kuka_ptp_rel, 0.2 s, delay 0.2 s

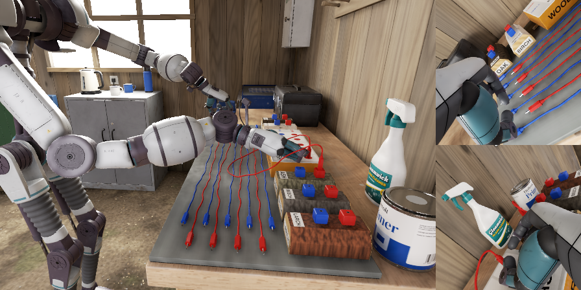R joints 39 6 -27 74 -42 -52 140, 930 -120 96, 89 28 -35, 30 -95 1, 5, tips 24 40 133, 26 77 135, 8 55 95. L joints 55 67 -67 114 26 -64 54, 641 391 79, 9 25 -96, -100 0 -9, 3, tips 24 -41 133, 27 -76 136, 8 -54 93. Torso joints 566. Base. Camera 741 -882 377, -9 94 -33, 100 9 0

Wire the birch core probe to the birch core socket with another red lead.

R: PTP_REL {A1 -0.20, A2 5.79, A3 -1.98, A4 7.37, A5 8.84, A6 -3.98, A7 -10.16}
R: GRIP(3.6)
R: SET_thumb({thumb_x 0.0, thumb_y 1.3, thumb_z -0.5})
R: SET_index({index_x 0.7, index_y -1.6, index_z -0.3})
R: SET_middle({middle_x 0.0, middle_y -0.5, middle_z -1.2})
L: PTP_REL {A1 -0.04, A2 0.05, A3 -0.01, A4 0.09, A5 -0.03, A6 -0.03, A7 0.05}
L: GRIP(3.2)
